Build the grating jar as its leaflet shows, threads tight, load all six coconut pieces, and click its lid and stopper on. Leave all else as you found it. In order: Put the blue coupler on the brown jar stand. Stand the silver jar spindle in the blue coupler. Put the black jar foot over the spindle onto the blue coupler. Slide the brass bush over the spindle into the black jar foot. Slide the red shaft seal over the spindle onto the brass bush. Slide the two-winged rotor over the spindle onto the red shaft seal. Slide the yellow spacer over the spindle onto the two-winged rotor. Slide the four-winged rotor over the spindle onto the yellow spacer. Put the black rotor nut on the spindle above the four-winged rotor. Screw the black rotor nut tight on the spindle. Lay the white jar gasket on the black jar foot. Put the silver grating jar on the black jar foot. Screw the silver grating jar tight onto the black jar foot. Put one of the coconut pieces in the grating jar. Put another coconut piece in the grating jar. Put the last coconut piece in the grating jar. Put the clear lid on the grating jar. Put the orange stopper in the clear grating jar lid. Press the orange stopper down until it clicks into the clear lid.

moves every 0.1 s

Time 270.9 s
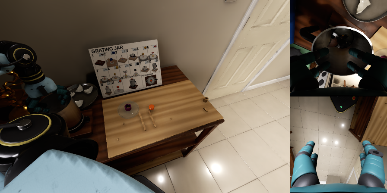C549 R607535258500600500453500588112t519434631i519566631m481566631r481434631e611517191 L409597324498599490570509571040t519528613i519472612m481472612r481528612e390536256 E533549

L500485499
L498472503501498500500e500500501
L491465519501492501500e498497515
L482467538502484501500e496498533
L474477557502476502500
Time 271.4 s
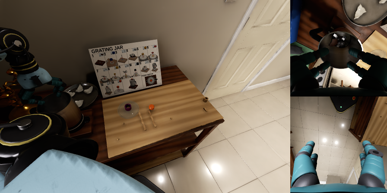C549 R607535258500600500453500588112t519434631i519566631m481566631r481434631e611517192 L406588329498600491564508576040t519528613i519472612m481472612r481528612e389535260 E533549

L470489568503470502500
L471507569504465502500
L475522564505463502500
L483538553505461502500
L490550542505462503500
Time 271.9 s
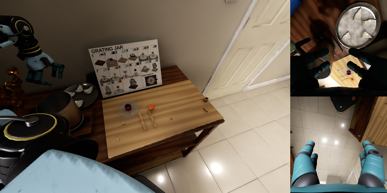C549 R607535258500600500452500588112t519434631i519566631m481566631r481434631e611517191 L396591355500600494523506597040t519528613i519472612m481472612r481528612e390537282 E533549

L498564527505465502500
L504574516505470502500e502513517
L508580507504473501500e502514515
L509581502504477501500e503514517
L508571500503482501500e504512517
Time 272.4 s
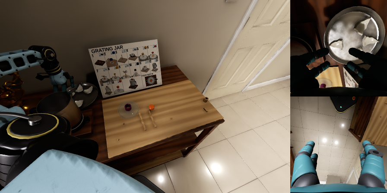C549 R607535258500600500452500588112t519434631i519566631m481566631r481434631e611517191 L397620363500600498480502598040t519528613i519472612m481472612r481528612e391542291 E533549

L505557499502488500500e504511515
L503536499
L501519498501497500500
hold
hold
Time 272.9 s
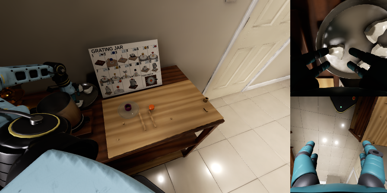C549 R607535258500600500453500588112t519434631i519566631m481566631r481434631e611517191 L398635363500600499470501595040t519528613i519472612m481472612r481528612e392545295 E533549

L501500499
hold
L501503499500501500500
L502508497500504500500
L503515496501505500500
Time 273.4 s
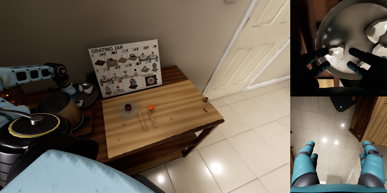C549 R607535258500600500453500588112t519434631i519566631m481566631r481434631e611517191 L399636363500600500471500596040t519528613i519472612m481472612r481528612e392545296 E533549

L503520496501505500500
L502521497
L500519498
L500515498500501500500
hold
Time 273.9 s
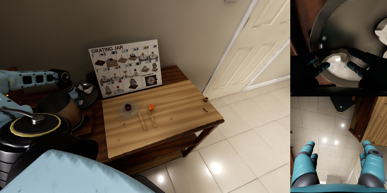C549 R607535258500600500452500588112t519434631i519566631m481566631r481434631e611517191 L399644362500600500476500597040t519528613i519472612m481472612r481528612e393547298 E533549

hold
hold
hold
hold
Lt500491497i500509497m500509497r500491497
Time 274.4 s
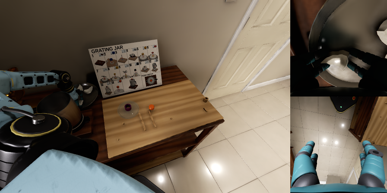C549 R607535258500600500453500588112t519434631i519566631m481566631r481434631e611517191 L399645362500600500476500597040t519528612i519472612m481472612r481528612e393547298 E533549

hold
L501501500t500492497i500509497r500491497
L501501500t500494499i500506499m500507499r500493499
Lt500494499i500506499m500506499r500494499
L500500499t500495500i500505500m500506500r500495500
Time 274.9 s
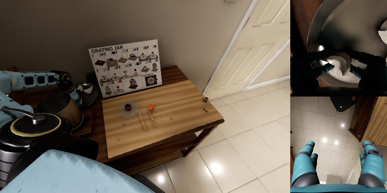C549 R607535258500600500453500588112t519434631i519566631m481566631r481434631e611517191 L399646362500600500476500597016t519516609i519484609m481484609r481516609e393548299 E533549

L500500499t500495500i500505500m500505500r500495500
Lt500496497i500507496m500507496r500493496
L500501499t500493494i500511491m500512491r500488491
Lt500494496i500509494m500509494r500491494
Lt500499501i500500501m500500501r500499500
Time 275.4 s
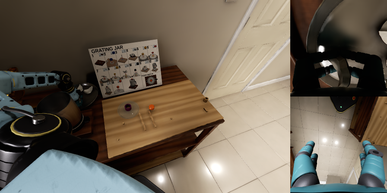C549 R607535258500600500453500588112t519434631i519566631m481566631r481434631e611517191 L399646362500600500476500597000t519508605i519494603m481495603r481506604e394548299 E533549

Lt500501503i500497505r500503504
L500493499m500496505r500503504
L500482499t500502501i500498502m500497502r500503502
L498464501i500498501m500498501r500502501
L494444504m500498501
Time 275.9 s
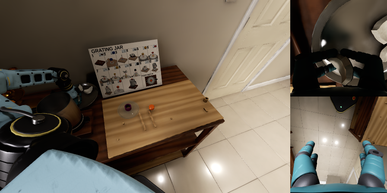C549 R607535258500600500453500588112t519434631i519566631m481566631r481434631e611517191 L399641362500600500476500597004t519511608i519491608m481490608r481510608e393546297 E533549

L488430509499500500500e495489484
L479423515498500501500i500499501r500501501e497496491
L477421510497500501500t500500501
L482421495495500501500
L493423477495500501500
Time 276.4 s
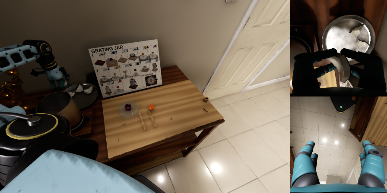C549 R607535258500600500452500588112t519434631i519566631m481566631r481434631e611516191 L392612366499600498476502597006t519511609i519489609m481489609r481511609e391542291 E533549

L505425461495500501500
L516431449
L524439441496500500500e496482453
L530455434496500500500i500499500e498486448
L535473429496500500500e500491443
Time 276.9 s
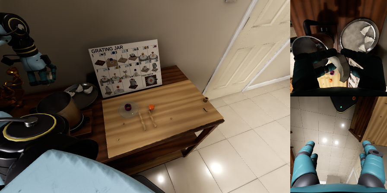C549 R607535258500600500452500588112t519434631i519566631m481566631r481434631e611517191 L399584344497600494476505597006t519511609i519489609m481489609r481511609e389534274 E533549

L535491431t500501500m500499500e503495446
L530503442496500499500
L521508459
L512507477
hold
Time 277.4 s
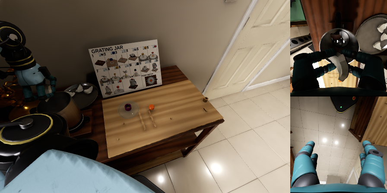C549 R607535258500600500453500588112t519434631i519566631m481566631r481434631e611517192 L409585326497600491476508597008t519512609i519488609m481488609r481511609e390533258 E533549

hold
hold
hold
L500507498r500501500
L500515497t500503501i500496501m500496501r500504501
